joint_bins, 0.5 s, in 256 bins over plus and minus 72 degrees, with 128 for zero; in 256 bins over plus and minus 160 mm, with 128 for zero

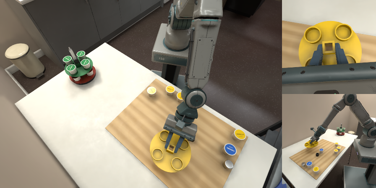R joints -12 38 -2 106 88 -13 -70, 691 66 126, 62 -13 -78, -19 -98 1, 27. Torso joints 484. Base. Camera 862 5 743, -52 -16 -84, -26 97 -3

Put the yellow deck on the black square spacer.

139 111 121 148 110 133 143 40 128 128 128 128
